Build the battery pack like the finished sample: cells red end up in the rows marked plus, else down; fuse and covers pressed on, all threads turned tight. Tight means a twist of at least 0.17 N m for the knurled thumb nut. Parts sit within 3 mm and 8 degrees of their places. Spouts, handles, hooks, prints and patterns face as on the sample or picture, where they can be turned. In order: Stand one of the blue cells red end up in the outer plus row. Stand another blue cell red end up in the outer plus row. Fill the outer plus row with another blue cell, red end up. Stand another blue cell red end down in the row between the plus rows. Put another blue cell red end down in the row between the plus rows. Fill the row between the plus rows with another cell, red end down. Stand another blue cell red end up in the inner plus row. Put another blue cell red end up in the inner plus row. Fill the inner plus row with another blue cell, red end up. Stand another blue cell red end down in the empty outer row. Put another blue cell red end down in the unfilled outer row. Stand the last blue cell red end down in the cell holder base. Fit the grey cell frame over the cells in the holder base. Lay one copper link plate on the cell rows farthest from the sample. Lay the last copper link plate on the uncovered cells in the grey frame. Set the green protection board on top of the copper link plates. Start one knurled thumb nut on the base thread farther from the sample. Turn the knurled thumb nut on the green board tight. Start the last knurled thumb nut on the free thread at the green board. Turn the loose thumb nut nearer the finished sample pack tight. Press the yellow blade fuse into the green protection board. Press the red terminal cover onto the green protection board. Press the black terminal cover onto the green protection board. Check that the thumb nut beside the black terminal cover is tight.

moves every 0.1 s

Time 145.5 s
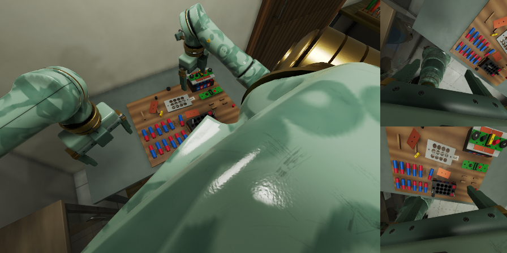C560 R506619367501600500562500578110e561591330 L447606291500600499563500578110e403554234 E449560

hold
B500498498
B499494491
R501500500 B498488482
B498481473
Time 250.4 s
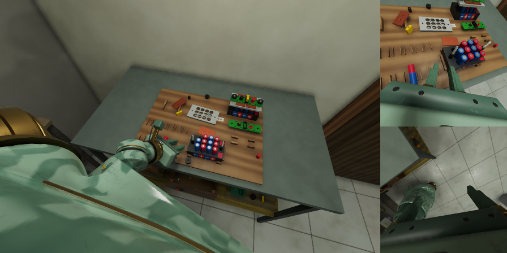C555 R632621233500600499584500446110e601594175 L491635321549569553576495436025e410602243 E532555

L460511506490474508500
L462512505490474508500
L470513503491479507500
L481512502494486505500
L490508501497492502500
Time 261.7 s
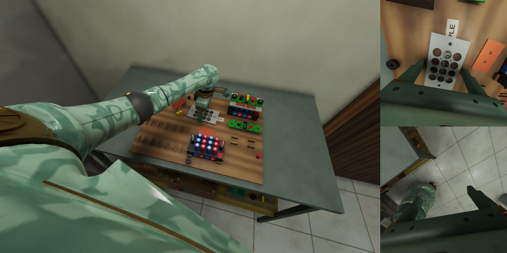C555 R632621233500600499584500446110e601594175 L518650371500600500463500407094e464585323 E532555

L500505500
L499503500
hold
hold
L500499500500500500460
L500499499500500500460
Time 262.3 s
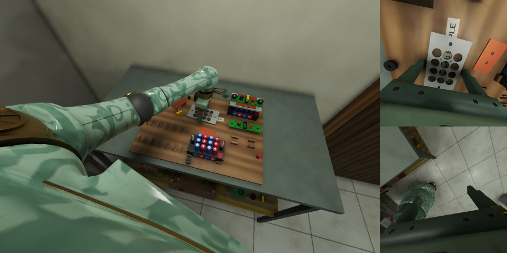C555 R632621233500600499584500446110e601594175 L518651371500600500464500407094e464586323 E532555

L500499499500501500460
L500500500500500500490
L500498500500500500490
L500492500500500500490
L500485497
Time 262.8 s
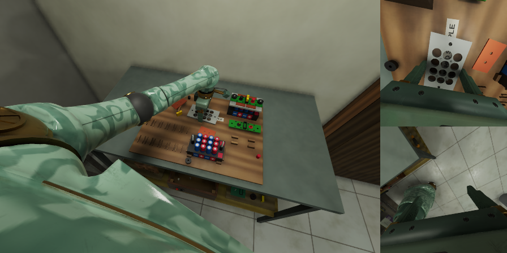C555 R632621233500600499584500446110e601594175 L518650370500600500463500407079e464585323 E532555

L499477483500499500500
L499471467499498500500
L499469456499497500500
L500470452499496501500
L501471450499497501500
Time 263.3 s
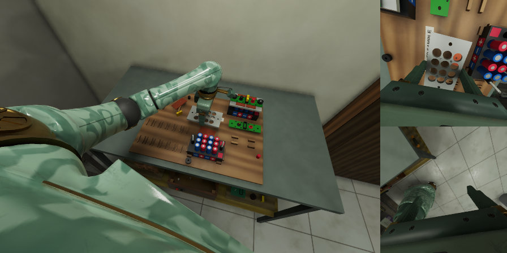C555 R632621233500600499584500446110e601594175 L518635353500600501467501406079e453589321 E532555

L501472450499497500500
L500474451499497500500
L500476452498497500500
L501488458498497501500
L501500466e500503498
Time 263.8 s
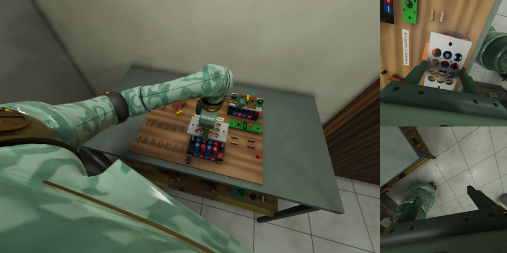C555 R632621233500600499584500446110e601594175 L518623330500600500472500404079e448586324 E532555

L500508480499499500500
L500510492
L500506498
hold
hold
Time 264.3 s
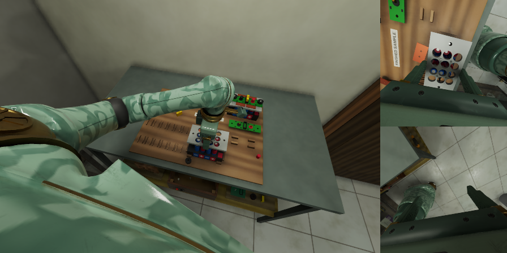C555 R632621233500600499584500446110e601594175 L518626323500600499473499404079e448589322 E532555

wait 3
L499500500
L499502500
L499503500
L499504500
L500505500
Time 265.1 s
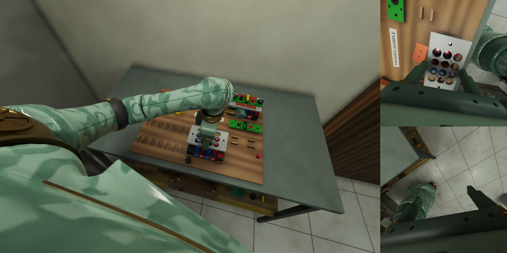C555 R632621233500600499584500446110e601594175 L517628323500600499473499404079e447590321 E532555

L500506500
L500506500
L499505500
L499505500
L500505500501500500500
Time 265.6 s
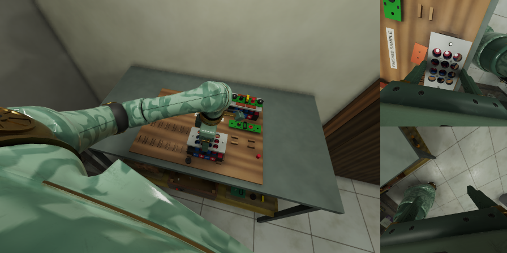C555 R632621233500600499584500446110e601594175 L517631323500600499473499404079e447592319 E532555

L500505500
L500505500
L500506500
L500505500
L500504500
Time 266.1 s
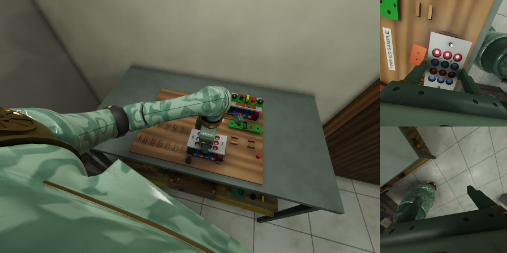C555 R632621233500600499584500446110e601594175 L517634323500600500473500404079e447593317 E532555

L500505500
L499504500
hold
hold
L500501500500500500510
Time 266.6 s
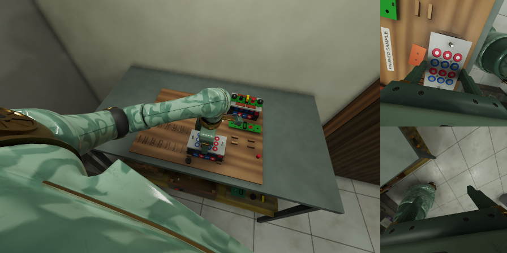C555 R632621233500600499584500446110e601594175 L517636323500600500473500404079e447594317 E532555

L500501500500500500507
hold
hold
L499498499
L499491500500499500500
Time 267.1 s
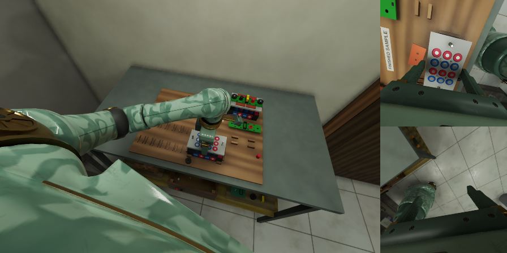C555 R632621233500600499584500446110e601594175 L517635323500600500473500404086e447594317 E532555

L498484504500498500500e500493507
L492485519499492498500e493492507
L485490537498485497468e485492506
L479497548497481496500e483493504
L477501553497479496500e484495502
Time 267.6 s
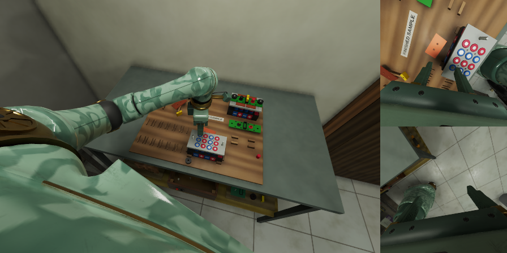C555 R632621233500600499584500446110e601594175 L511630340505600497497497400054e442590320 E532555

L477503554498479496500
L478504554498479496500
L478504554498479496500
L477504554498479496500
L477505554499479496500
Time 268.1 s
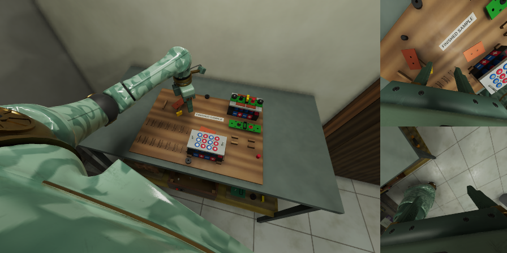C555 R632621233500600499584500446110e601594175 L499633369513599495535491407054e439586323 E532555

L479508551499479496500
L482515546498480497500
L484522539498482497500
L490524526500486498500
L494522514501491499500
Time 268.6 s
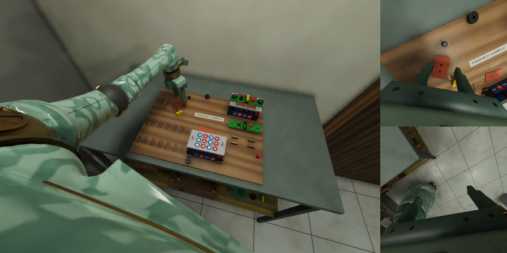C555 R632621233500600499584500446110e601594175 L491641389520598496561485422054e446582327 E532555

L498514505501496499500
hold
hold
hold
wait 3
L501499500
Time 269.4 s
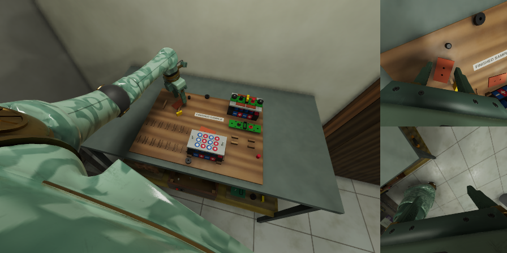C555 R632621233500600499584500446110e601594175 L491645390521598498563485424054e448582327 E532555

hold
hold
hold
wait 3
L500502499499501497500
L501504499498501494500
